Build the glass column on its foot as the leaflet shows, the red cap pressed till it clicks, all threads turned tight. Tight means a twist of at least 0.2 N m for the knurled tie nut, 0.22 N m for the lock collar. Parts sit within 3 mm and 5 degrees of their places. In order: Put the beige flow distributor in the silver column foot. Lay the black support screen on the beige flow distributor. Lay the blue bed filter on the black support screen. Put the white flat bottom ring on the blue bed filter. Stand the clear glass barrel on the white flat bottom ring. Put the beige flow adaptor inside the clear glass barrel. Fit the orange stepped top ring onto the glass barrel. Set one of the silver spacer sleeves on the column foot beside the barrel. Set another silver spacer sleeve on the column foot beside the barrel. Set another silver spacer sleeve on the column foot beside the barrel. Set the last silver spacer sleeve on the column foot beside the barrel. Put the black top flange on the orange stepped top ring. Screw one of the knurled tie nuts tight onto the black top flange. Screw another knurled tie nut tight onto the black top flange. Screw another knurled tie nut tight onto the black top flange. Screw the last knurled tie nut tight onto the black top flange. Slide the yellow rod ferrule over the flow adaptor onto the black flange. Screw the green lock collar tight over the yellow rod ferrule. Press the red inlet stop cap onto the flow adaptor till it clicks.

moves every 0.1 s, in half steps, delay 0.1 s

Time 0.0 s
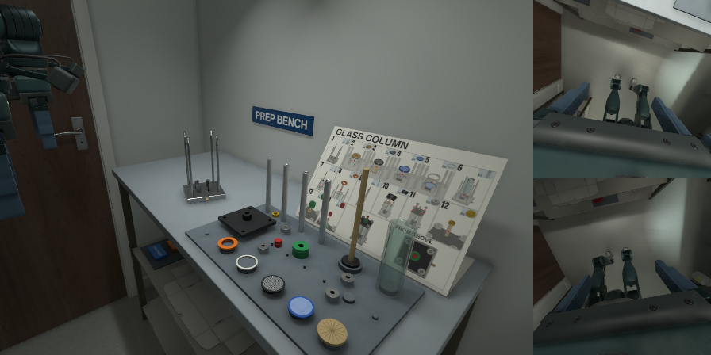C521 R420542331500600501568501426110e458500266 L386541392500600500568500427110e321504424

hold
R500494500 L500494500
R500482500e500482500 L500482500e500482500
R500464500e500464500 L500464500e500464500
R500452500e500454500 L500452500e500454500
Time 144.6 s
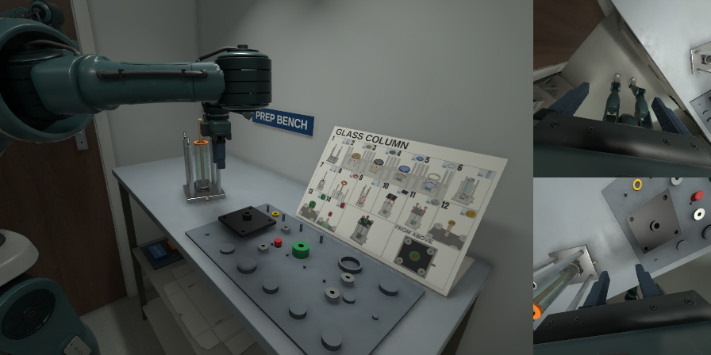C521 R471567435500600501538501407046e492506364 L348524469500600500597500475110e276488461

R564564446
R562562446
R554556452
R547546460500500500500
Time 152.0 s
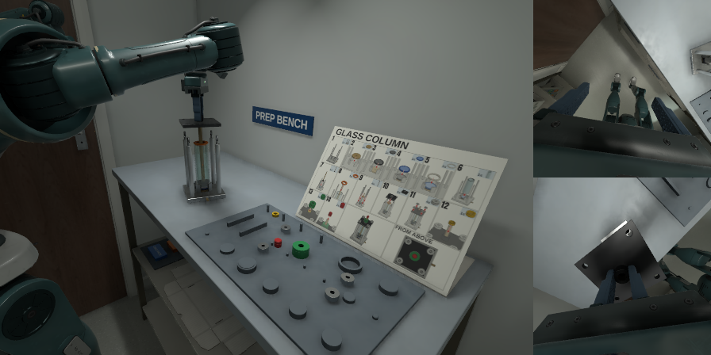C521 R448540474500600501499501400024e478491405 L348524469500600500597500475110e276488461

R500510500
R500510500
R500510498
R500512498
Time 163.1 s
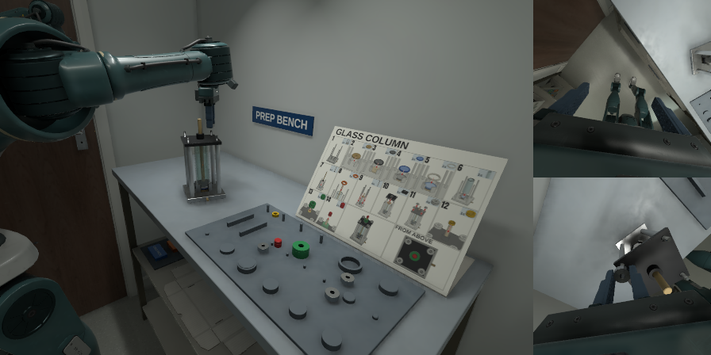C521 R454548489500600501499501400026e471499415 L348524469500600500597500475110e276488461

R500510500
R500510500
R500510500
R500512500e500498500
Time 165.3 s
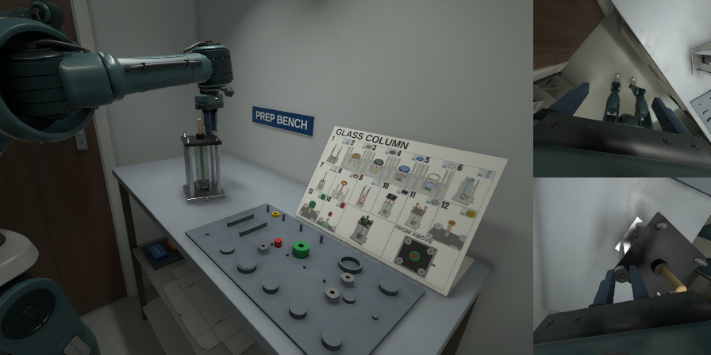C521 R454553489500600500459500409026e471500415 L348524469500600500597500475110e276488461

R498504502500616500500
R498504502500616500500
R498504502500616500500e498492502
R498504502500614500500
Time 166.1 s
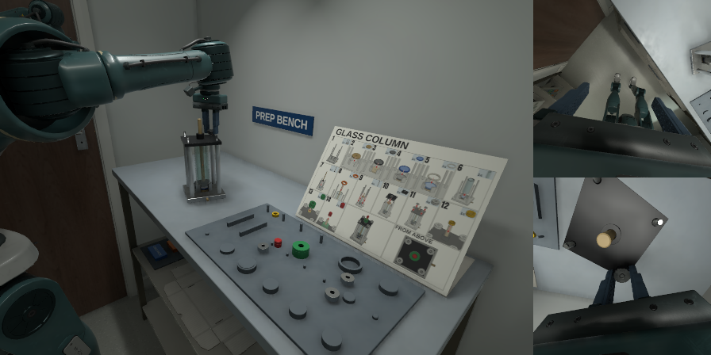C521 R454553489499600501413499550026e471498415 L348524469500600500597500475110e276488461

R498504502500614500500
R498504502500614500500e496490504
R498504502498614500500
R498504502498616500500
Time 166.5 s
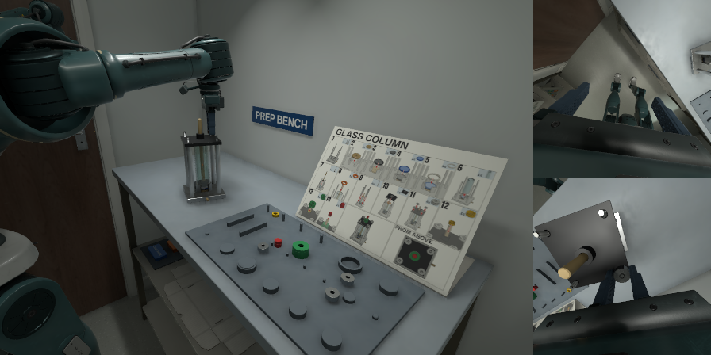C521 R454553489500600501478499597026e471497415 L348524469500600500597500475110e276488461

R498504502500616500500
R498504502500616500500
R498504502500614500500
R498504502500608500500
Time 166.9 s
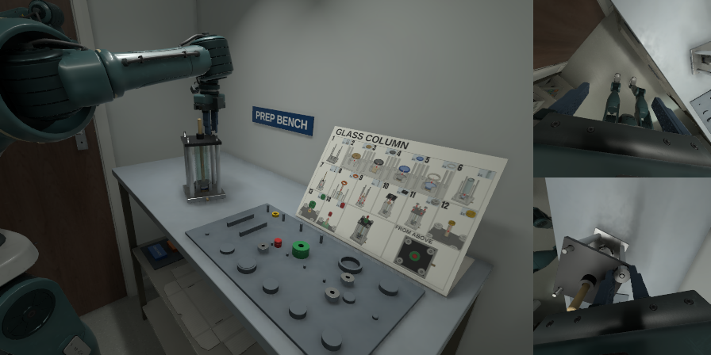C521 R454553489500600501557499582026e471496415 L348524469500600500597500475110e276488461

R498504502500570500500
R498502502500528500500
hold
hold
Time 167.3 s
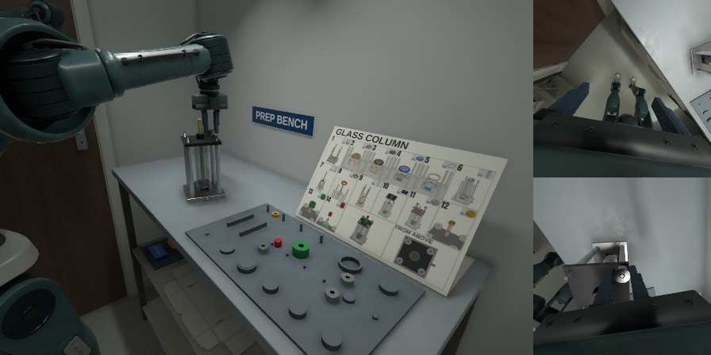C521 R454553489500600501585500553026e471496415 L348524469500600500597500475110e276488461

R500500500
hold
hold
hold
R500500502500500500510
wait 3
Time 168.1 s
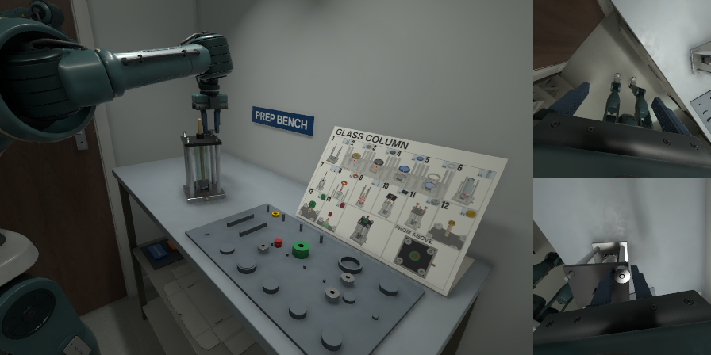C521 R454553489500600501585500553035e471496415 L348524469500600500597500475110e276488461

R500500498500498500500
R498502498500462500500
R498502500500418500500
R500502502500392500500
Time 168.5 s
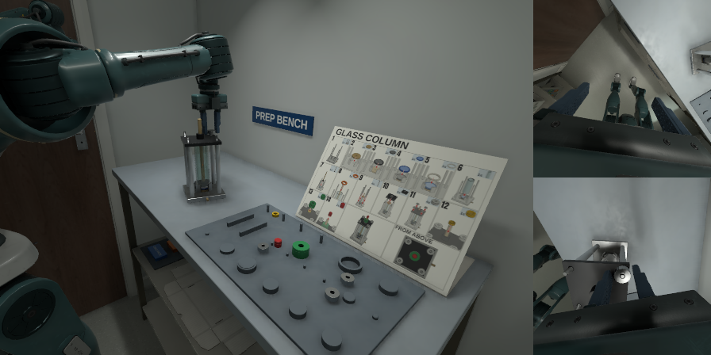C521 R454553489500600501573499568036e471496415 L348524469500600500597500475110e276488461

R500502502500388500500
R500500500500384500500
R500500498500384500500
R500500500500386500500
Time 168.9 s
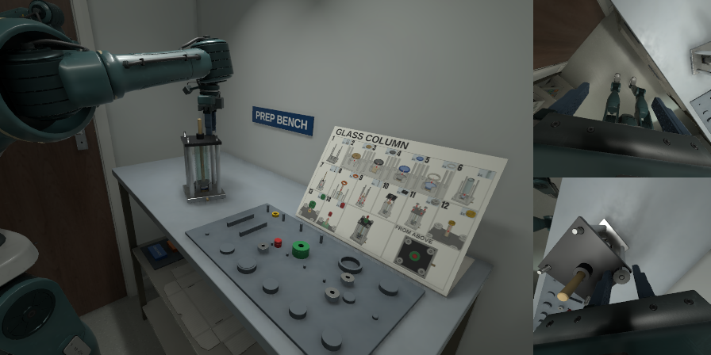C521 R454554489500600501500499600036e471498415 L348524469500600500597500475110e276488461

R500500500500386500500
R500500500500386500500
R500500500500384500500e500496498
R500500500500384500500
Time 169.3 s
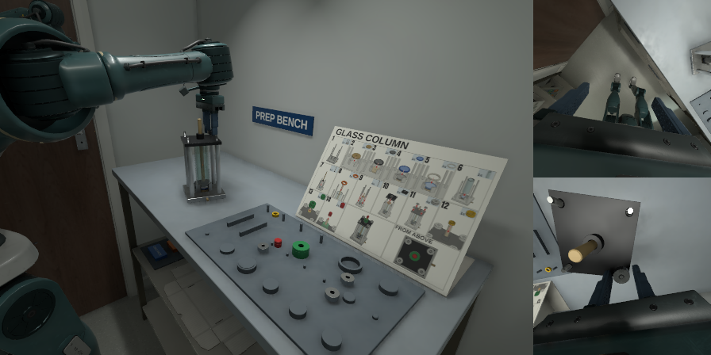C521 R454554489500600501426499568036e471499415 L348524469500600500597500475110e276488461

R500500500500384500500
R500500500500386500500
R500500500500384500500
R500500500500386500500
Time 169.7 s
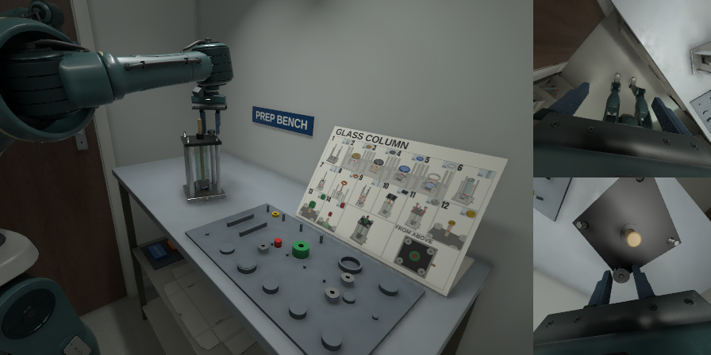C521 R454554489500600501400500490036e471499415 L348524469500600500597500475110e276488461

R500500500500384502500
R500500500500384502500
R500500500500386500500
R500500500500384500500
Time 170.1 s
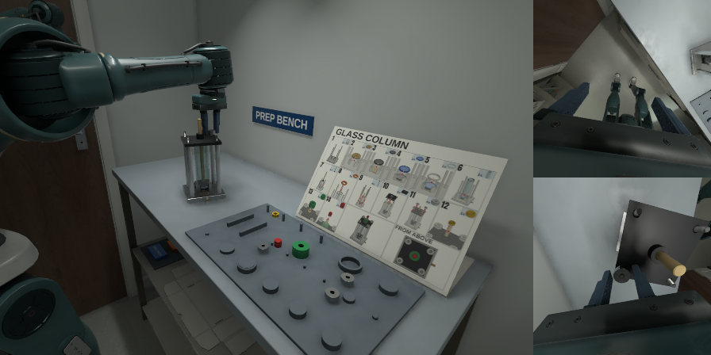C521 R454554489499600501441500419036e471501415 L348524469500600500597500475110e276488461

R500500500500384500500
R500502500500384500500
R500500500500384500500e500494498
R500500500500384500500
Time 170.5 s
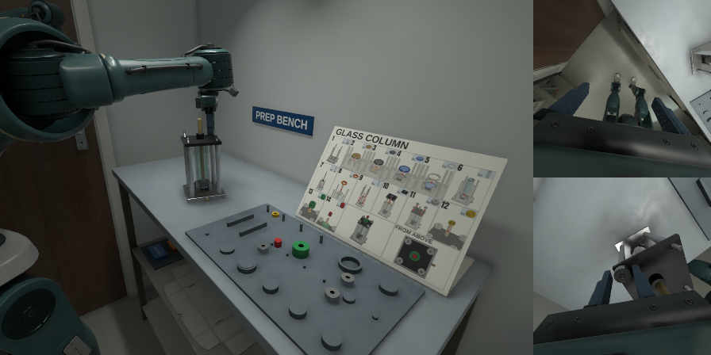C521 R454554489500600501521501402036e472502415 L348524469500600500597500475110e276488461

R500498502500386500500
R500500500500384500500
R500500500500388500500
R500500500500424500500
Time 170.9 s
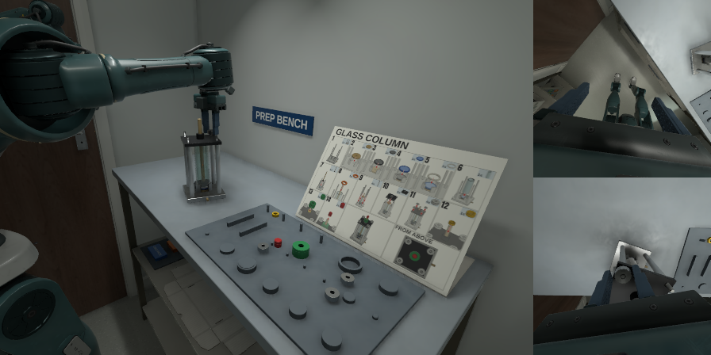C521 R454554489500600501586501450036e472501415 L348524469500600500597500475110e276488461

R500500500500466500500
hold
R500500500500500500464
hold
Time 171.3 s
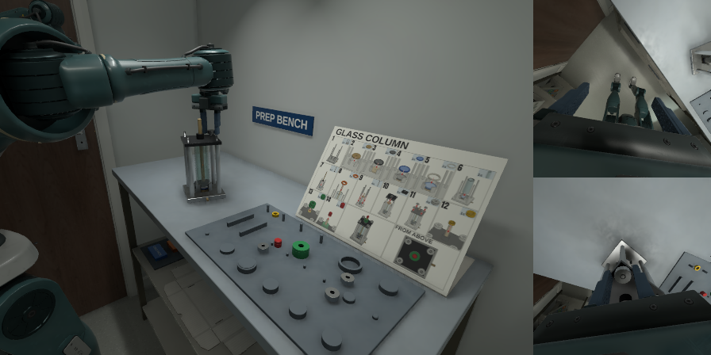C521 R454554489500600501596500473036e472502415 L348524469500600500597500475110e276488461

hold
hold
R498500500500504500500
R498500500500536500500
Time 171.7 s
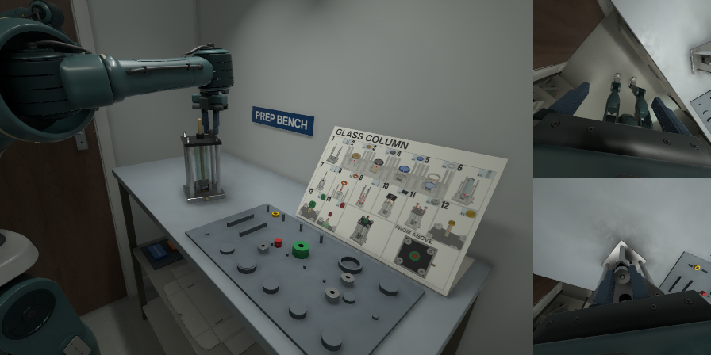C521 R454554489500600501596500472026e472502415 L348524469500600500597500475110e276488461

R498500500500576500500
R498500500500600500500
R498500500500606500500
R498500500500608500500
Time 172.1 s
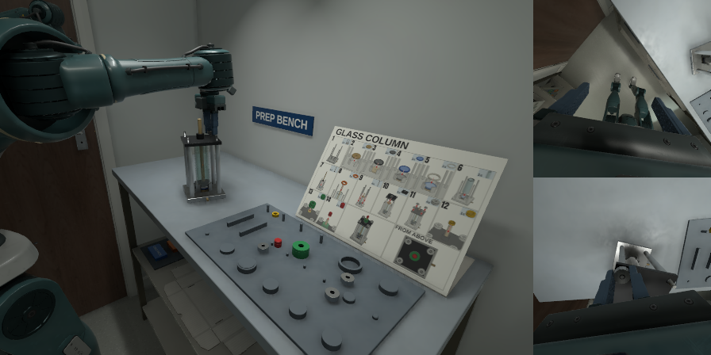C521 R454554489500600501567501426026e472502415 L348524469500600500597500475110e276488461

R498500500500608500500e498492502
R498500502500608500500
R498500502500606500500
R498500502500606500500
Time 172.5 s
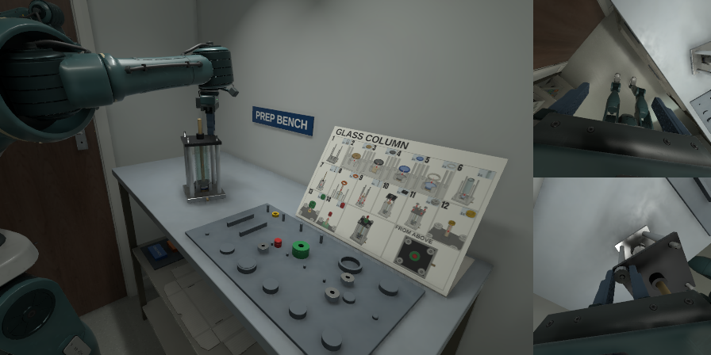C521 R454554489500600501495501400026e471501415 L348524469500600500597500475110e276488461

R498500502500608500500
R498500502500606500500
R498500502500606500500
R498500502500608500500
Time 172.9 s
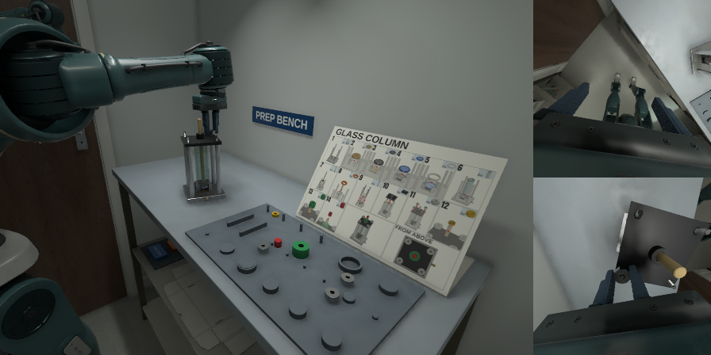C521 R454554489500600500427500432026e471501415 L348524469500600500597500475110e276488461

R498500502500608500500e498490500
R498500502500608500500
R498500502500608500500
R498500502500606500500
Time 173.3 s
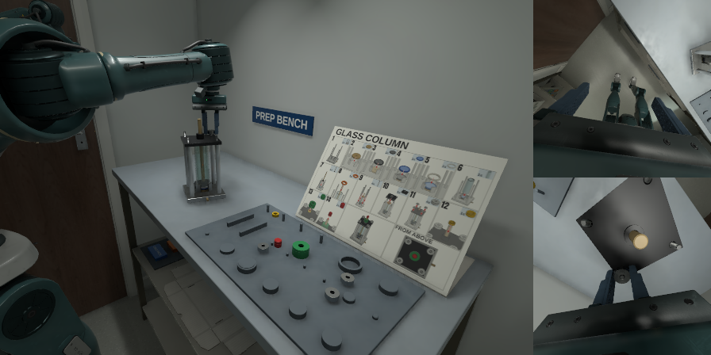C521 R454554489500600501400499503026e471499415 L348524469500600500597500475110e276488461

R498500502500608500500
R498500502500608500500
R498500502500606500500
R498500502500606500500
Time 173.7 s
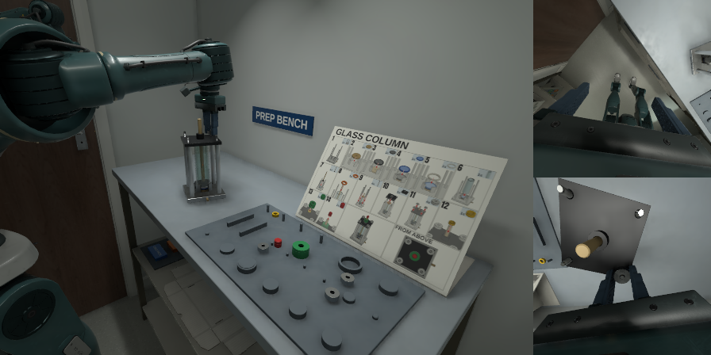C521 R454554489499600501431499573026e471499415 L348524469500600500597500475110e276488461

R498500502500608500500
R500500502500608500500e496488504
R500500502498608500500
R500500502498608500500
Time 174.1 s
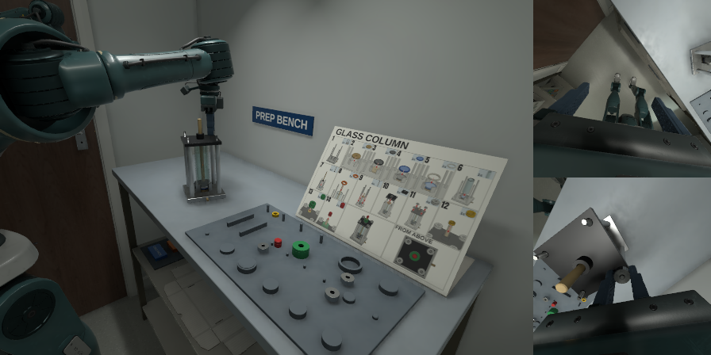C521 R454554489499600501502499600026e471498415 L348524469500600500597500475110e276488461

R500500502498608500500
R498498500500608500500
R498498500500604500500
R498498500500572500500
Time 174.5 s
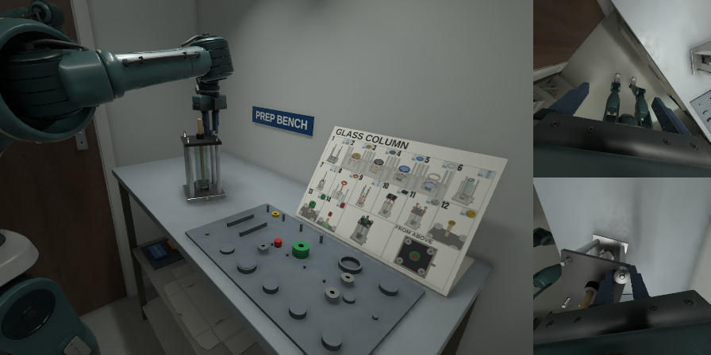C521 R454554489500600501572500570026e471497415 L348524469500600500597500475110e276488461

R498498500500530500500
R498498500500506500500
hold
R498498500500500500510
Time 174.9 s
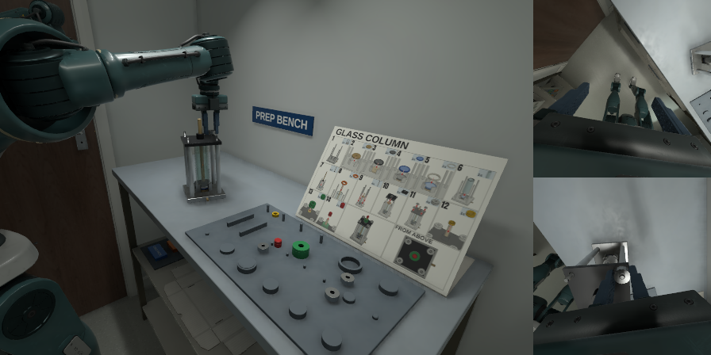C521 R454554489500600501586500551026e471496415 L348524469500600500597500475110e276488461

hold
hold
hold
R502502500500496500500
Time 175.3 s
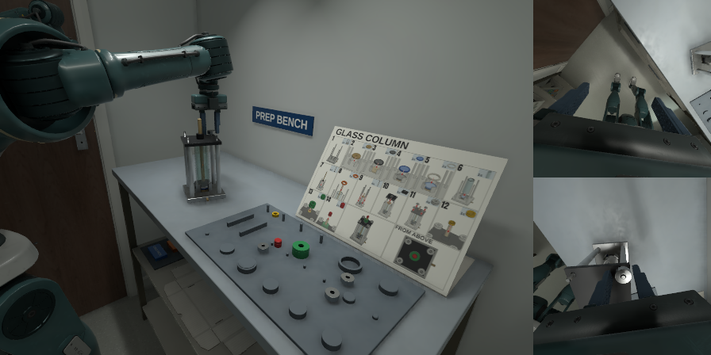C521 R454554489500600501586500551036e471496415 L348524469500600500597500475110e276488461

R502502500500462500500
R502500500500418500500
R500500500500392500500
R500500500500386500500
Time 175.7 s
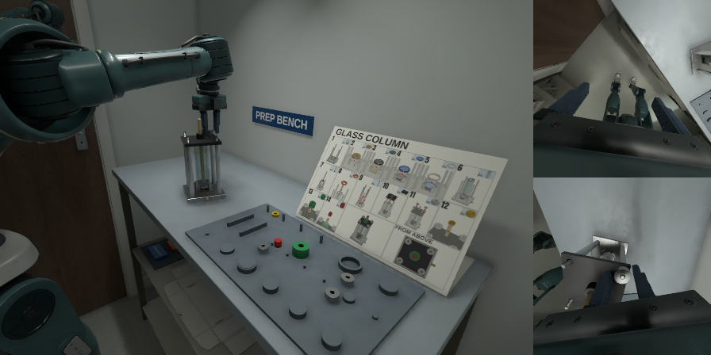C521 R454554489499600501560500580036e471497415 L348524469500600500597500475110e276488461

R500500500500386500500
R500500500500384500500
R500500500500384500500e500498498
R500500500500384500500
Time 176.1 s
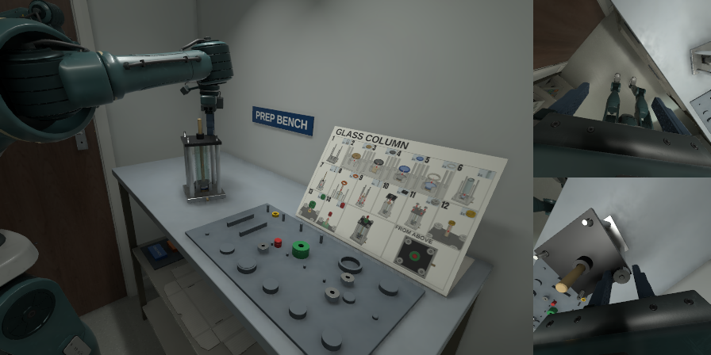C521 R454554489499600501481499598036e471498415 L348524469500600500597500475110e276488461

R500498500500386500500
R500500500500386500500
R500500500500386500500
R500500500500384500500
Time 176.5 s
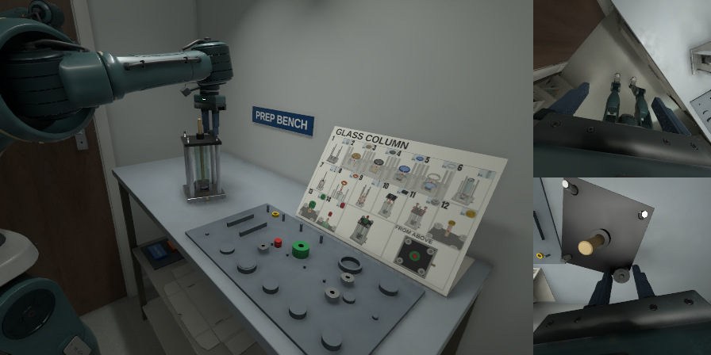C521 R454554489500600500414500552036e471499415 L348524469500600500597500475110e276488461

R500500500500384500500
R500500500500384502500
R500500500500384502500
R500500500500386500500
